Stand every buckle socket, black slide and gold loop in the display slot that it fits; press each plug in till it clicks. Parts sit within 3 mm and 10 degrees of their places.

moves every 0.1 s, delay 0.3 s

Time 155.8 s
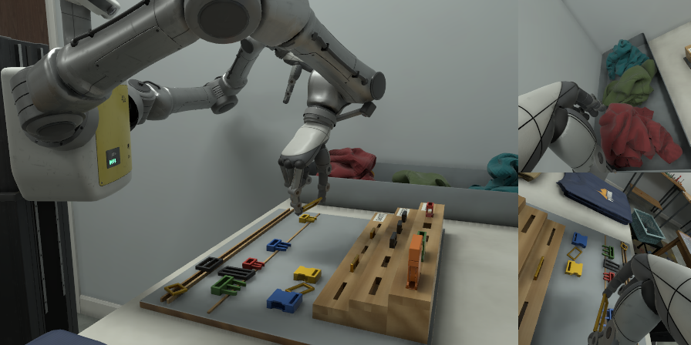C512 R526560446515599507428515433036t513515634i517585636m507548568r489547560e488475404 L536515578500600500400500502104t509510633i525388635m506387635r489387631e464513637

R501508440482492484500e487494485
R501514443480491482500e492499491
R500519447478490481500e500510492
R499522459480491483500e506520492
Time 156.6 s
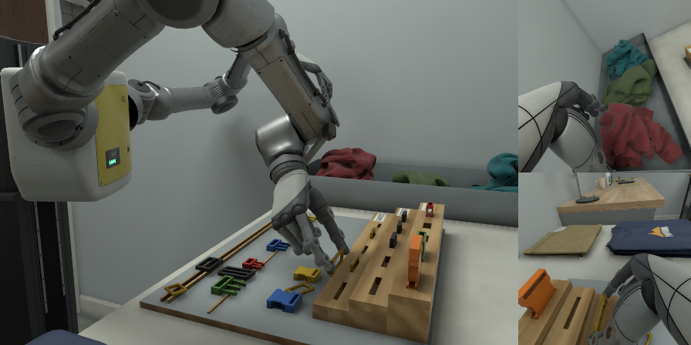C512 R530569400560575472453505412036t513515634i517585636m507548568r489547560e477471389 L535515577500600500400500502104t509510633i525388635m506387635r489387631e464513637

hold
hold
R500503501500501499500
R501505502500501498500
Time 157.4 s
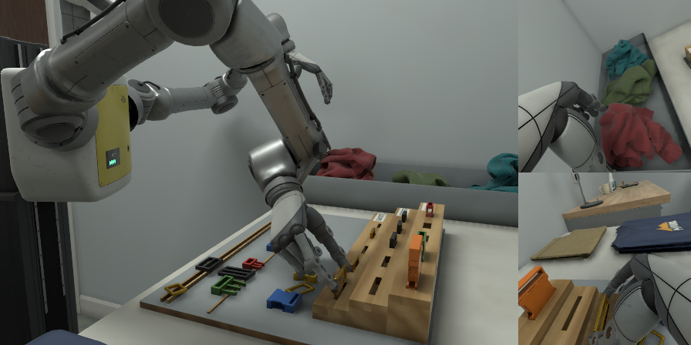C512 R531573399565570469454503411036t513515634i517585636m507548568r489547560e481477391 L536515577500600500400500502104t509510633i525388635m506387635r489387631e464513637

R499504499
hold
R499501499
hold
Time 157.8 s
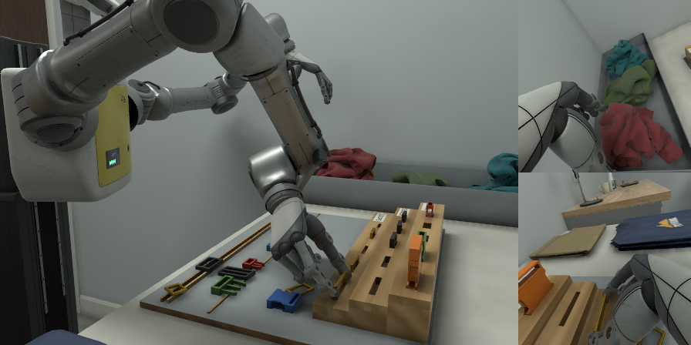C512 R531576399565569469454503411036t513515634i517585636m507548568r489547560e483479392 L535515577500600500400500502104t509510633i525388635m506387635r489387631e464513637

Rt501509499i500491499
Rt500503500i500497500
Rt500499500i500501500
hold
Rt500499500
Rt499498500i501500500
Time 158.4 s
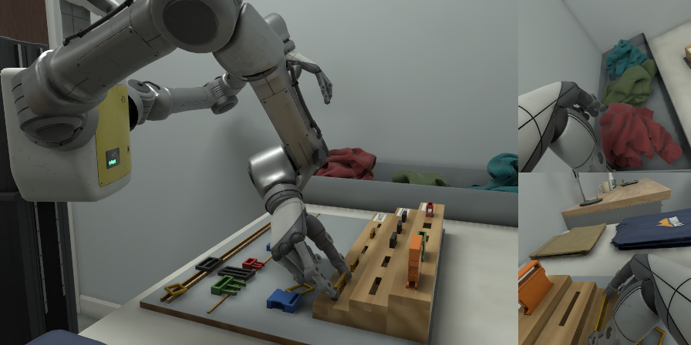C512 R531576399565569469455504411036t513515634i516585636m507548568r489547560e483479391 L535515578500600500400500502104t509510633i525388635m506387635r489387631e464513637

Rt499496500i500502500
Rt498491500i500508500m500499504r500499503
Rt498489500i500509500m500499506r500497506
Rt498488500i500505500m500500507r500497507
Rt499489499m500500507r500498507
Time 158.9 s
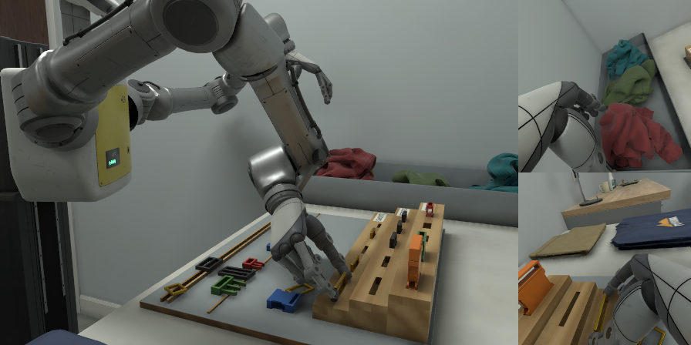C512 R531576399565569469454504411038t513514634i517588636m507548568r489547560e483479391 L535515578500600500400500502104t509510633i525388635m506387635r489387631e464513637

R499500501t499491499m500500506
R497499501499500500500t499493499r500500503
R493494503m500500502r500500502
R488487504t500499500
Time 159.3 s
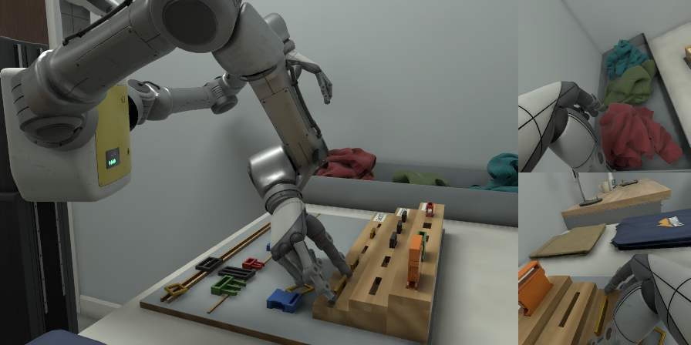C512 R531576398565569469454504411050t511506634i517596636m507548575r489544568e482479391 L535515577500600500400500502104t509510633i525388635m506387635r489387631e464513637

R485476503t501505501m500500501
R483469502503502500500t501507501
R478471501514512502500
R472477500527522504500
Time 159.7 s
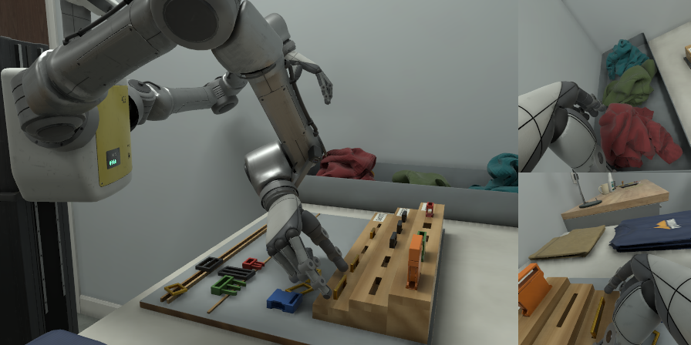C512 R528574400565569469454503411056t510499633i517595636m507547579r489543571e482477391 L536515578500600500400500502104t509510633i525388635m506387635r489387631e464513637

R467484500533527504500e452496457
R463489500534528504500e449503457
R459493501534528504500e446511457
R456497501534527504500e441517458
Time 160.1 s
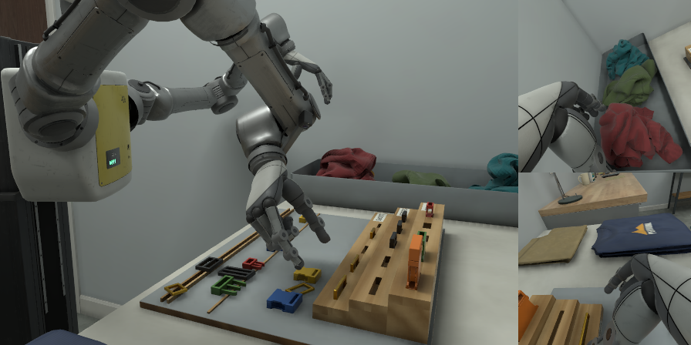C512 R519563401559576473441518422049t511506634i517595636m507547580r489543571e469470381 L536515578500600500400500502104t509510633i525388635m506387635r489387631e464513637

R455502500533527504500
R454505500533527505500
R455508500533527505500
R455511500534527504500
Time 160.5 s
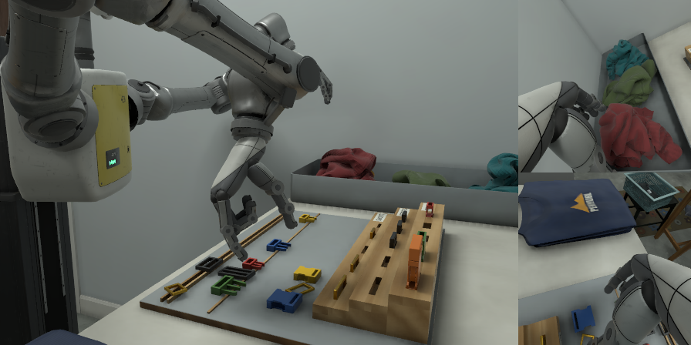C512 R502560402546588492416541466049t511506634i517595636m507547580r489543571e446473362 L536515577500600500400500502104t509510633i525388635m506387635r489387631e464513637

R458515500534527504500
R461517501535528504500
R467520501535529504500
R473522500534528504500e459501505
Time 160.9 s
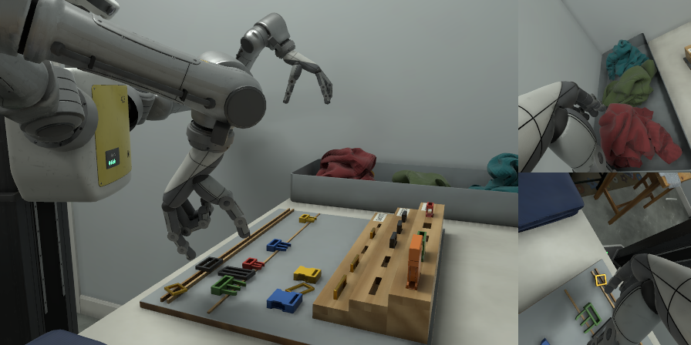C512 R483563403542589518410538521049t511506634i517595636m507547580r489543571e417484350 L536515577500600500400500502104t509510633i525388635m506387635r489387631e464513637

R482521498527523503500e480494505
R490518497518516502500e496494502
R495511498510509501500e500497500
hold
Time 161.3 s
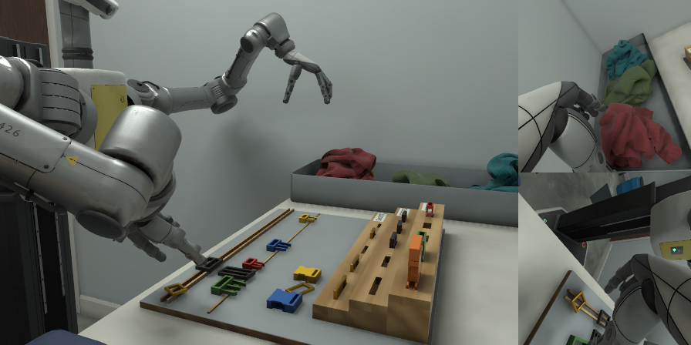C512 R469571404548577542426510567049t511506634i517595636m507547580r489543571e393490349 L535515577500600500400500502104t509510633i525388635m506387635r489387631e464513637

hold
hold
hold
hold
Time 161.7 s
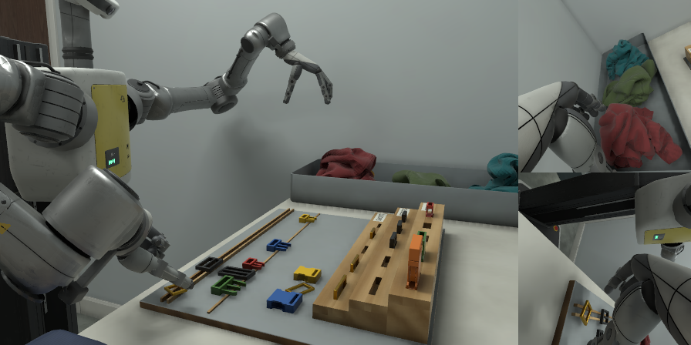C512 R467575403553571547438495578049t511506634i517595636m507547580r489543571e391488349 L536515577500600500400500502104t509510633i525388635m506387635r489387631e464513637

R500500502
hold
R499499502
hold
hold
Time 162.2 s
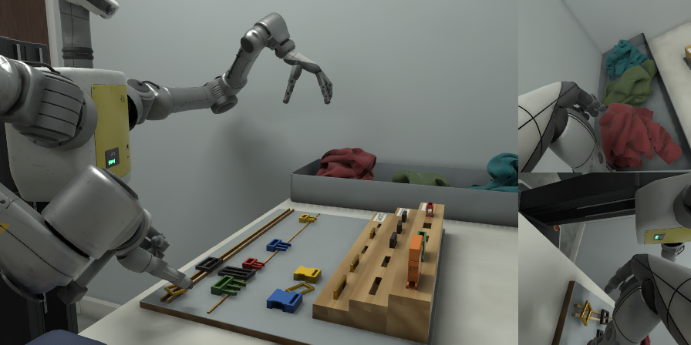C512 R467575403553571547438495578049t511506634i517595636m507547580r489543571e391488349 L536515577500600500400500502104t509510633i525388635m506387635r489387631e464513637

R499508500t500499500
R500516500500499499500t501503500i500496500
R500517501t501506500i500493500
R499512501t502509500i500490500
